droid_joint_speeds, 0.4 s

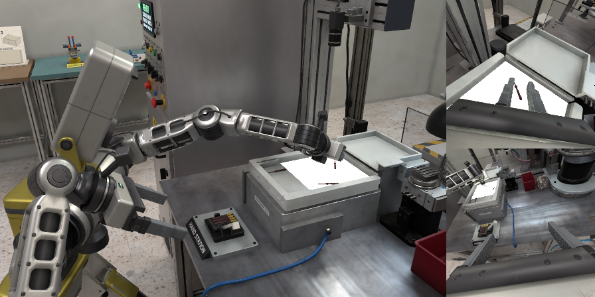R joints 82 68 -11 133 -76 98 38, 321 -225 294, 72 41 -56, 50 -87 0, 110. L joints 110 12 -123 41 -111 77 84, 707 307 163, 50 66 -56, 80 -60 0, 26. Torso joints 233. Base. Camera 491 -802 701, -11 90 -43, 99 10 -2

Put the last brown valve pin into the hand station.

[0.00, 0.00, 0.00, 0.00, 0.00, 0.00, 0.00, 0.00, -0.04, 0.01, -0.02, 0.05, -0.03, -0.02, 0.08, 0.76, 0.000, 0.000, 0.000, 0.000]
